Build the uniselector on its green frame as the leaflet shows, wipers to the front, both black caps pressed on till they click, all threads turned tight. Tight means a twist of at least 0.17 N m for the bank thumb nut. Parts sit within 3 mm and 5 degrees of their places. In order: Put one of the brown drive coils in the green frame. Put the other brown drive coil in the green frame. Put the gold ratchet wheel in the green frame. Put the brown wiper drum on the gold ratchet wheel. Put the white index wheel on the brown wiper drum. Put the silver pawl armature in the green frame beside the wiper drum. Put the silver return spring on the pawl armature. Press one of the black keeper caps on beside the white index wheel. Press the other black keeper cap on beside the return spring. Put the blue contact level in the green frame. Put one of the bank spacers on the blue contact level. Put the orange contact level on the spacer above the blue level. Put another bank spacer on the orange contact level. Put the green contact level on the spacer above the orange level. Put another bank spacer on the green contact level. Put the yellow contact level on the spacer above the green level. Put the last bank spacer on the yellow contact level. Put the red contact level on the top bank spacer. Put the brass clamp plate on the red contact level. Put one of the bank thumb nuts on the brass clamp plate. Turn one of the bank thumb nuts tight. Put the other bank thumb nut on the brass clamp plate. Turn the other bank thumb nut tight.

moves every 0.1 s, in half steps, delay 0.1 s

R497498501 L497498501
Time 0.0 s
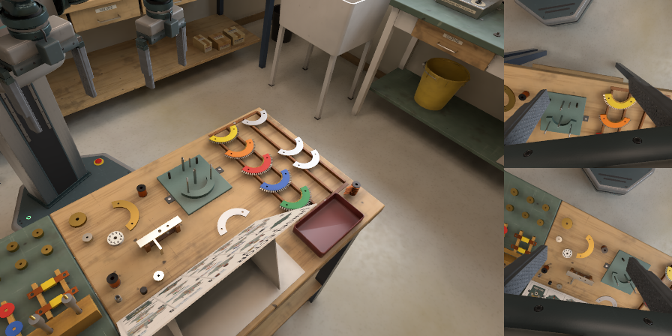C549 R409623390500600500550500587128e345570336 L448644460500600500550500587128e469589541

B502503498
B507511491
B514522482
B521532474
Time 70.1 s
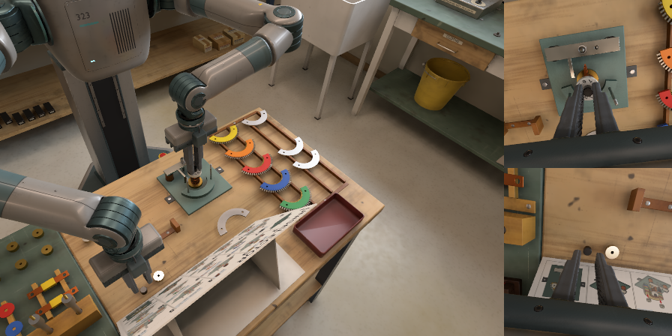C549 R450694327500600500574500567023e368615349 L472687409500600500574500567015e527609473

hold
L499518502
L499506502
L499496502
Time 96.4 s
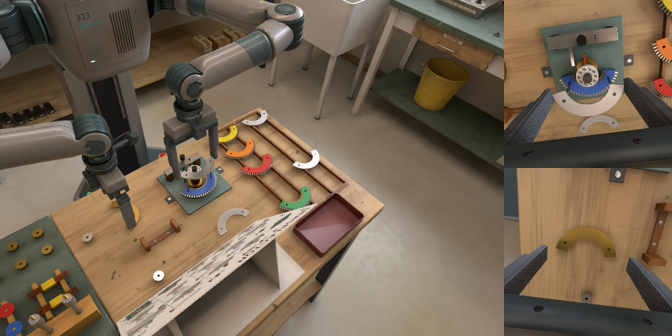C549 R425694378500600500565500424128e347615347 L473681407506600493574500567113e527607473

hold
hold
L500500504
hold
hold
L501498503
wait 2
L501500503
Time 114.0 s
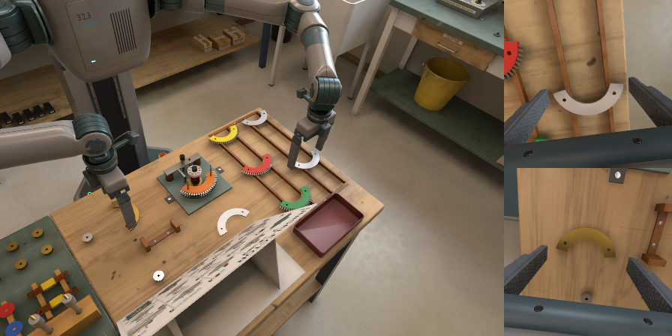C549 R425694378500600500565500424128e347615347 L558702441500600500574500567128e545621524

hold
L497498501500500500479
hold
hold
hold
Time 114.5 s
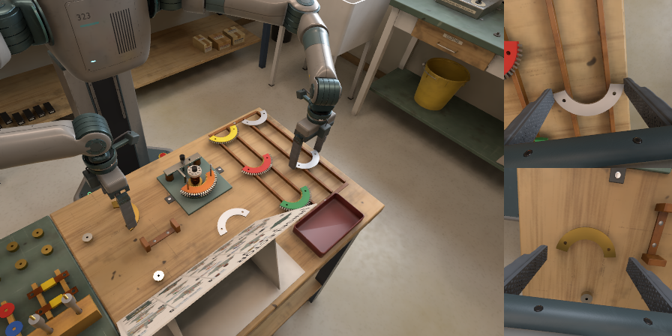C549 R425694378500600500565500424128e347615347 L558702441500600500574500567113e545621524

L499496502
L499482502498500499494
L497468501
L488450498
L471440491e500470487
L436440476e498470476
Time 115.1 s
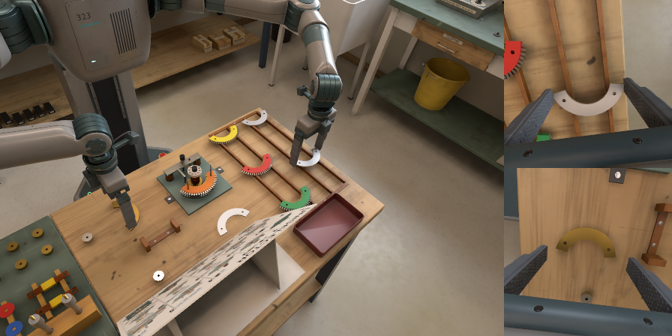C549 R425694378500600500565500424128e347615347 L557697441500600499574500567113e546618525

L401444463e498470465
L373450452499500497500
L360454447
L352458445497500497500
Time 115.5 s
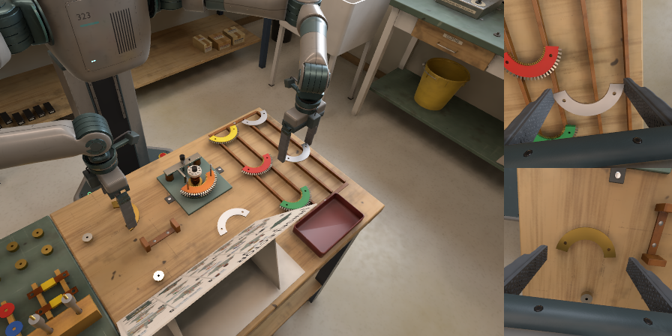C549 R425694378500600500565500424128e347615347 L542688434501600499574500567113e545613518

L351460442496500499500
L351464442494500498500
L350466444e472478404
L350468444496500499500
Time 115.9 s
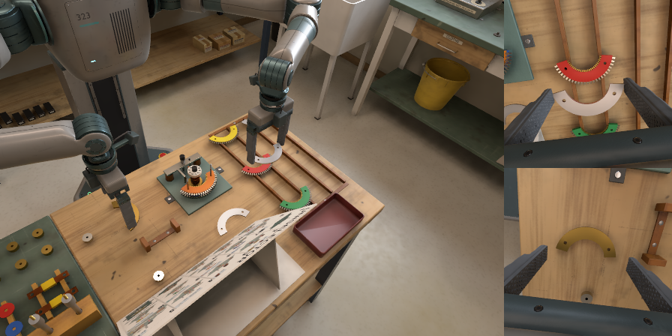C549 R425694378500600500565500424128e347615347 L517682424504600497574500567113e542610505

L350470444496500499500
L350476444496500499500
L352482445496502499500
L367496450496502499500
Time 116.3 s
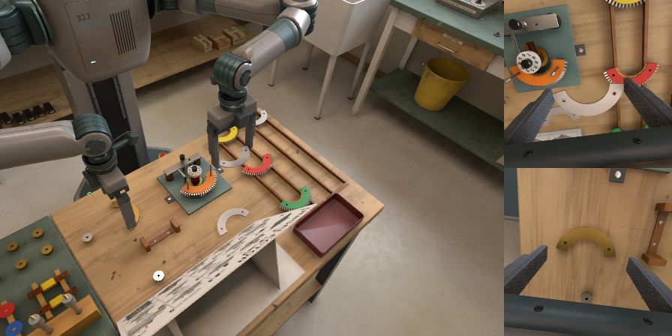C549 R425694378500600500565500424128e347615347 L492677414505600495574500568113e534606486

L389508459
L424522474498500499500
L458526486
L482520497
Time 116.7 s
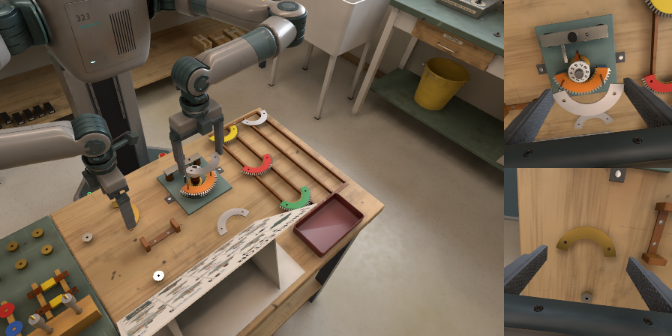C549 R425694378500600500565500424128e347615347 L475679407506600494574499567113e527608474

hold
L499502502
hold
hold
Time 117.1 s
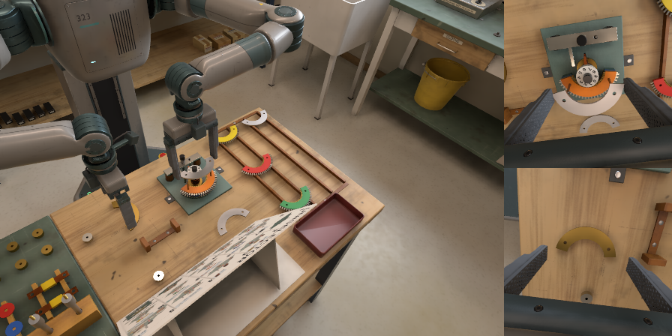C549 R425694378500600500565500424128e347615347 L473681407506600494574500567113e527609473

hold
hold
L502498505
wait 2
L501498503
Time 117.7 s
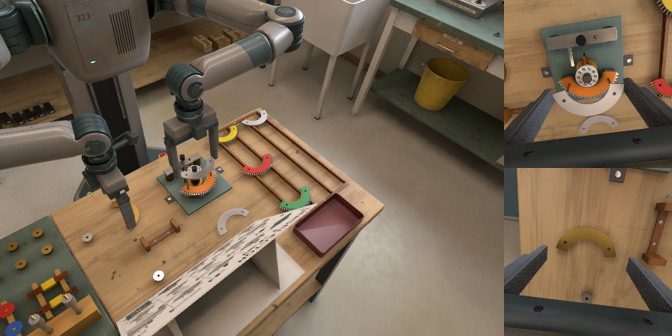C549 R425694378500600500565500424128e347615347 L474681407506600494574500567113e527609474

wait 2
L501502503
L501506503
L501510503
L501510503
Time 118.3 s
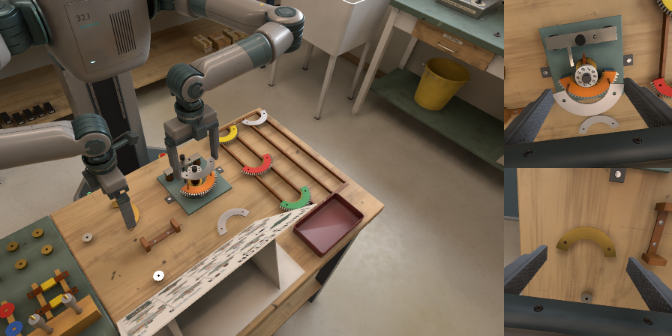C549 R425694378500600500565500424128e347615347 L474682407506600494574500567113e527609474

L500512504
L500512504
L499512504
L499512504
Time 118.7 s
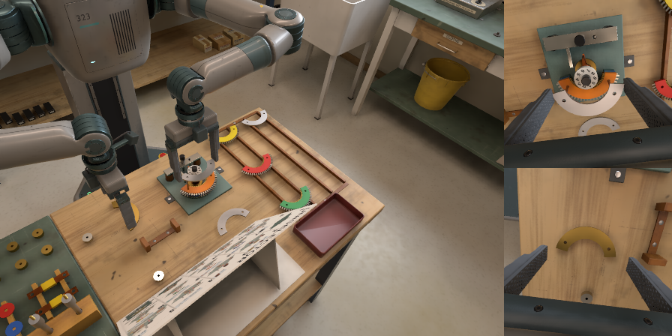C549 R425694378500600500565500424128e347615347 L474684407506600494574500567113e527611474

L499510504
hold
hold
hold
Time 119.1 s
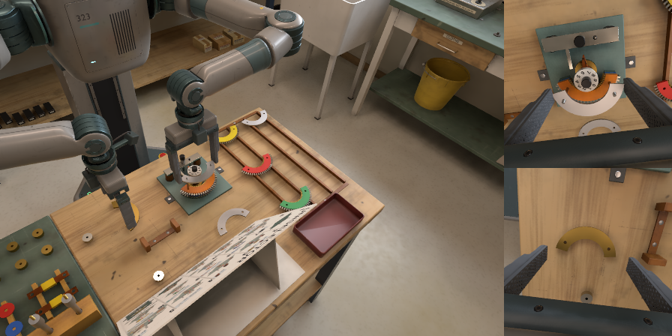C549 R425694378500600500565500424128e347615347 L474686407506600494574500567113e527612474

L499510504
L499524504
L499542504504500506500
L501550503509500510500
L501546503511500511500
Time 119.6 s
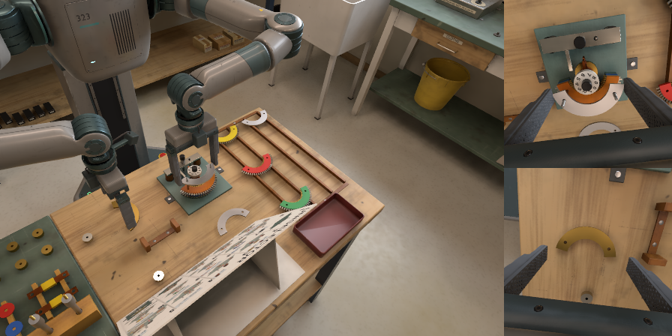C549 R425694378500600500565500424128e347615347 L474690407504600495574500567113e527616473

L502534501508500507500
L501518503505500504500
hold
hold
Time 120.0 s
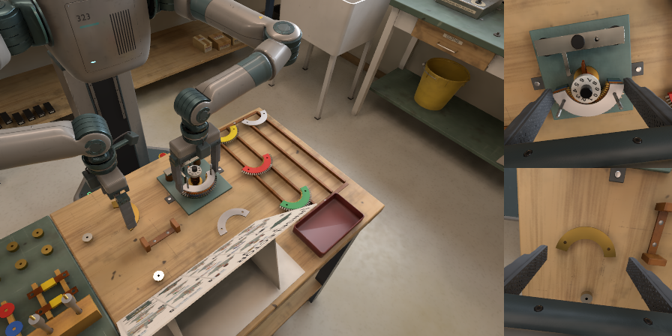C549 R425694378500600500565500424128e347615347 L474696407500600500574500567113e527619473

hold
hold
L501500503500500500510
hold
hold
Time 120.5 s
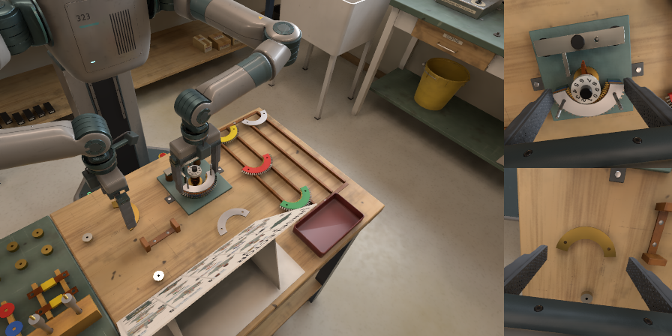C549 R425694378500600500565500424128e347615347 L474696407500600500574500567123e527619473

hold
L501498503
L501484503e500488500
L501462503e502470501
L504422501e503450503
L513390500500500500505e505434508
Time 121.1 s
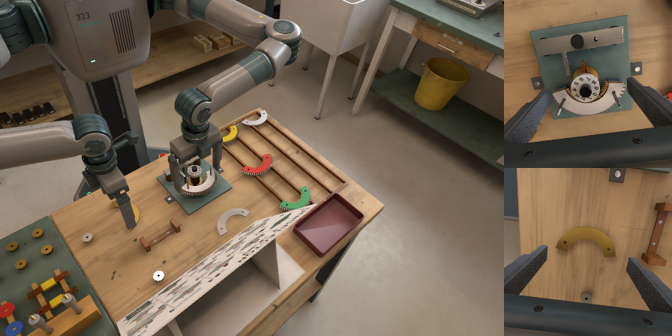C549 R425694378500600500565500424128e347615347 L474693407500600500574500567123e527615473

L537368497
L568370496
L607408493500500500500
L638452490
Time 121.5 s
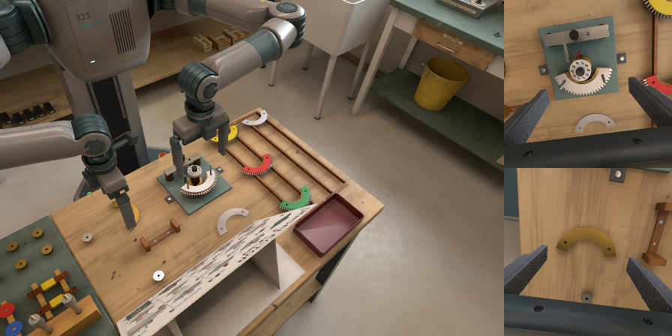C549 R425694378500600500565500424128e347615347 L481672406500600500574500567128e529603478

L656502488
L663532486
L661552486
L657562486
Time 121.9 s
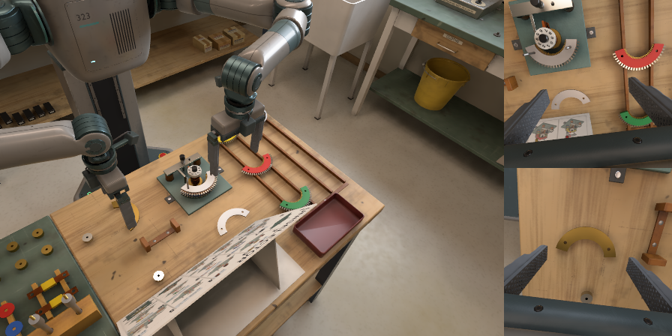C549 R425694378500600500565500424128e347615347 L507672404499600500574500567128e534607485

L655570485
L648576487
L635576488
L612572491
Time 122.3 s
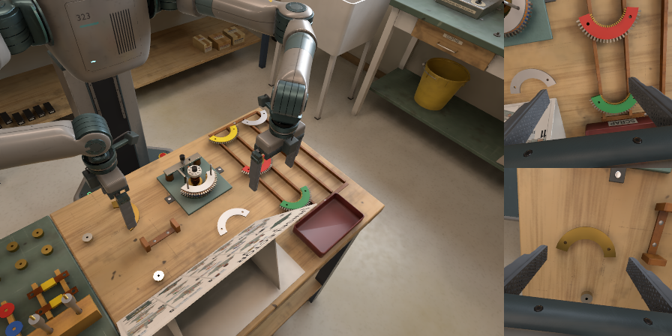C549 R425694378500600500565500424128e346615347 L532684401499600501574501567128e535614486

L577560495
L546546496
L520528499
hold
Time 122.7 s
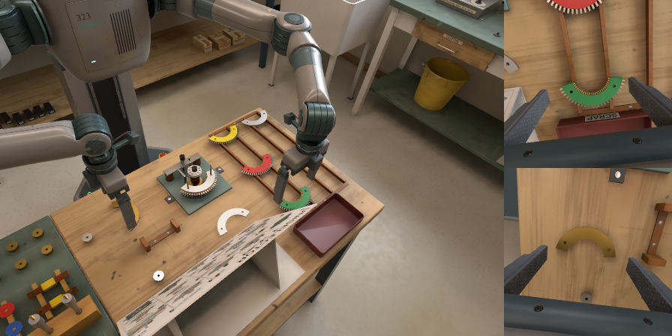C549 R425694378500600500565500424128e346615347 L545693400499600500574500567128e534619484

L502502501
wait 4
L497498501
hold
hold
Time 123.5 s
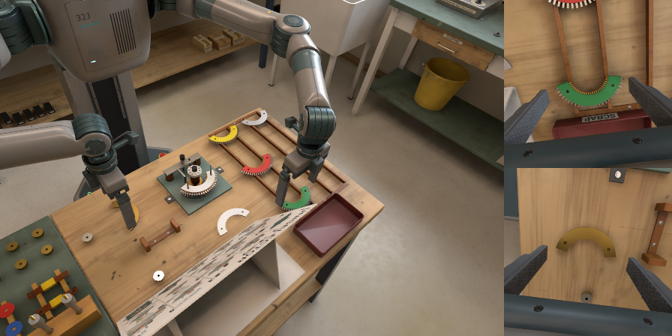C549 R425694378500600500565500424128e346615347 L546695400500600500574500567128e533619484

L500514504
L501532509
L501542509
L500540506
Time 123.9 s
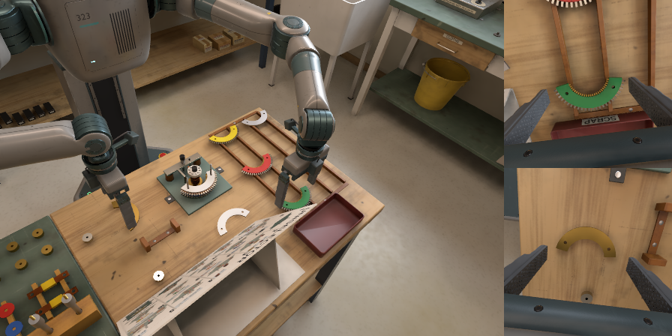C549 R425694378500600500565500424128e347615347 L546699401500600500574500567128e534621485

L499526502
hold
hold
hold
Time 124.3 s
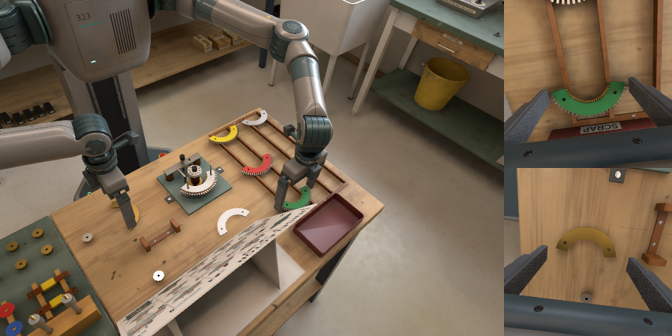C549 R425694378500600500565500424128e347615347 L546702401500600500574500567128e533623484

hold
L499498504500498500489
hold
hold
hold
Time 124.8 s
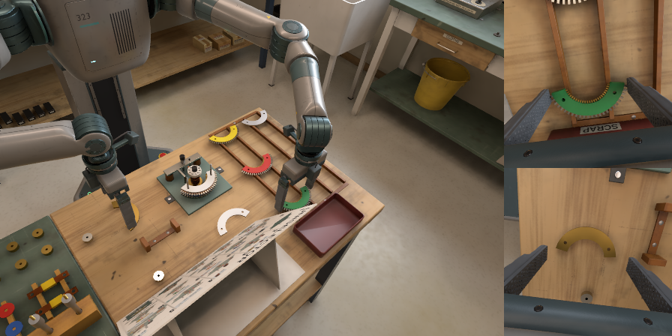C549 R425694378500600500565500424128e347615347 L546702401500600500574500568123e533623485

L499490502500500500493
L499474502500500500504
L489448502
L471422504498500499500
Re502502501 L438412507e508450512
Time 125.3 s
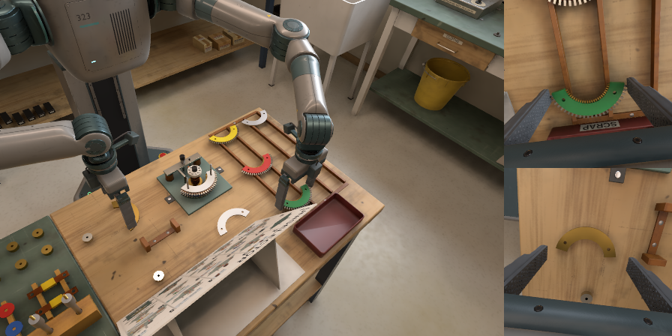C549 R425694378500600500565500424128e346615347 L545698401500600500574500568123e534620485

L395420512496502499500e510454514
L362436515497502497500e505460510
Re504496500 L342454518497500497500
L335464517497500497500
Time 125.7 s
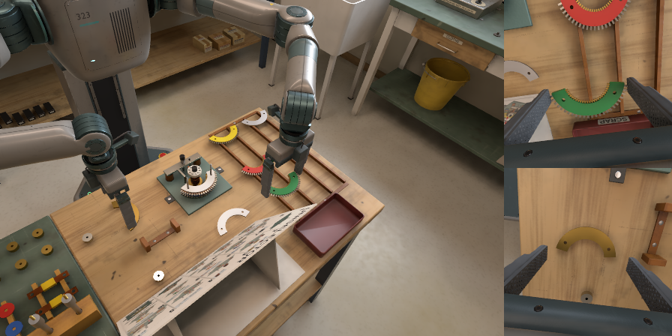C549 R425695378500600500565500424128e346615347 L528685402502600498574500567123e536612488

L332472516496500499500
L332476516496500499500
L331480518496500499500
L338486516496500499500
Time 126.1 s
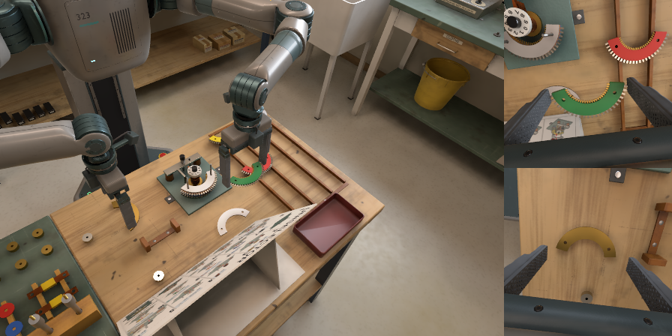C549 R425694378500600500565500424128e347614347 L501680404505600495574500567123e533609483

L354492514496500499500
L385502510
L422512509
L457514507
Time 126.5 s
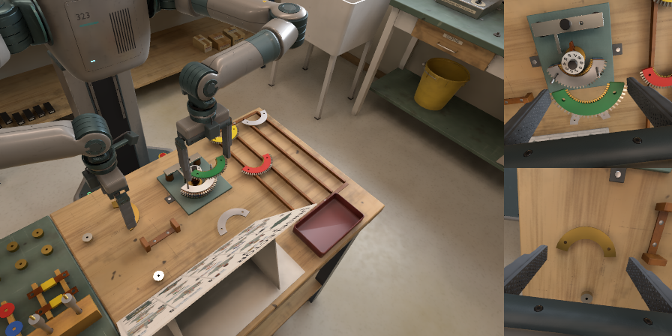C549 R425694378500600500565500424128e347614347 L478679406506600493574500568123e528609475

L481510506
hold
hold
hold
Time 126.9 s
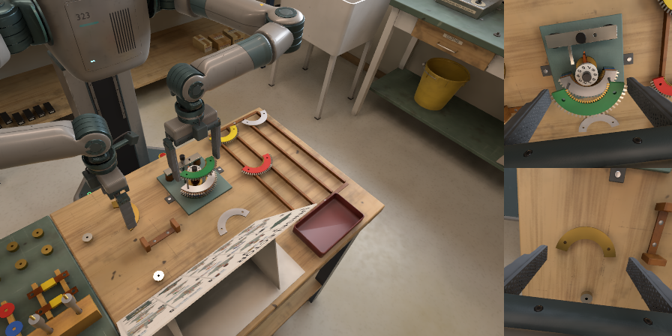C549 R425694378500600500565500424128e347614347 L474681406506600493574500567123e527610474

hold
L501502503500502500500
L501508503
L501512503
L501512503
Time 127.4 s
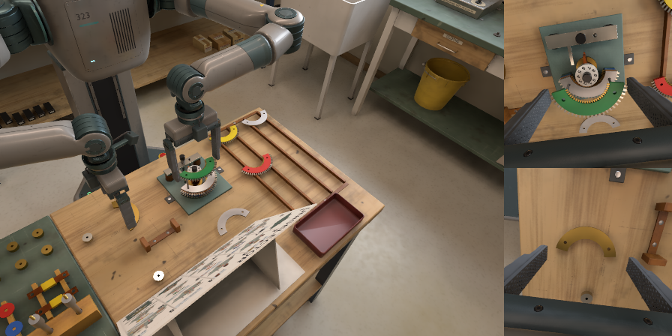C549 R425694378500600500565500424128e347614347 L474683406505600494574500567123e527610473

L501512503
L501512503
L499512504
L499510504
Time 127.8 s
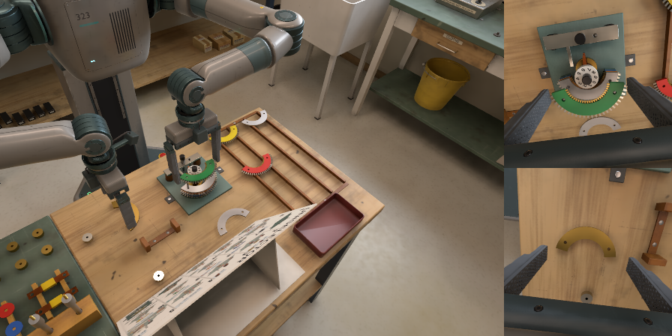C549 R425694378500600500565500424128e347614347 L474685406505600494574500567123e527612473

L499506504
hold
hold
hold
L499510504
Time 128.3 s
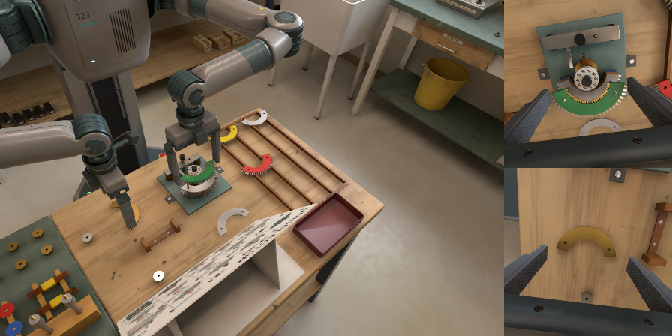C549 R425694378500600500565500424128e347614347 L474686406506600494574500567123e527612473

L499522504
L499538504505500504500
L499546502509500510500
L499542502511500511500
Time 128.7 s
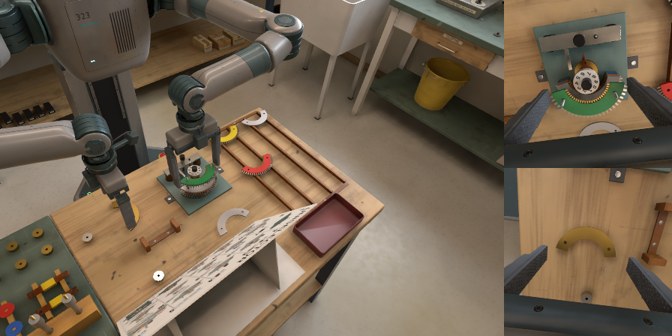C549 R425694378500600500565500424128e347614347 L474691407504600496574500567123e527616473

L499532502508500507500
L499516502505500504500
hold
hold
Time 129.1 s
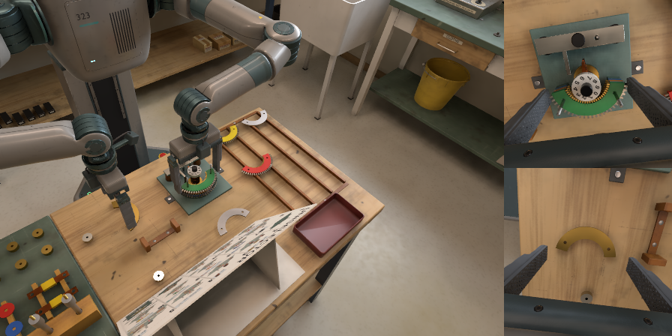C549 R425694378500600500565500424128e347614347 L474695407500600500574500567123e526619473

hold
L499500502500500500510
hold
L501496503
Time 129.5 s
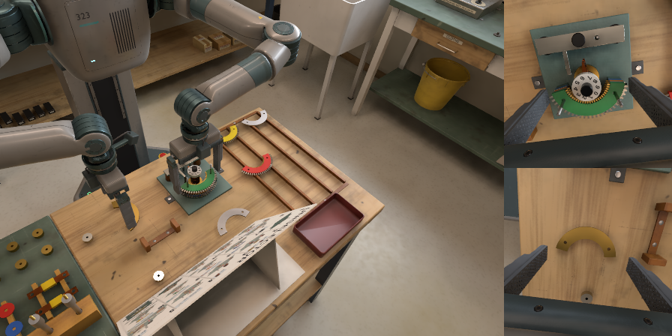C549 R425694378500600500565500424128e347614347 L474695406500600500575500567128e526619473

L501482503
L502460505
L505424510
L512392526e514432520
